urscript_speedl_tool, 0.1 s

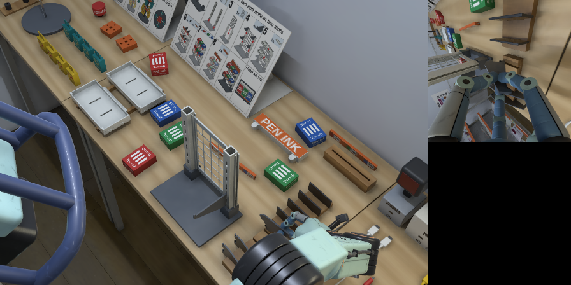R 159 1118 602, -47 68 57, -1 63 -77, 4, tips 0 -11 146, 6 2 146, -10 6 147. Base. Camera 2062, -1 79 62, 100 1 0

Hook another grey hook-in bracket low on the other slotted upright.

speedl(in_tool([-0.044, -0.084, -0.077, 0.39, -0.21, -0.01]), a=5)
rq_move(254)
set_thumb([0.000, -0.013, -0.003])
set_index([0.014, 0.007, -0.001])
set_middle([-0.013, 0.007, 0.004])
set_base([0.000, 0.000, 0.00])
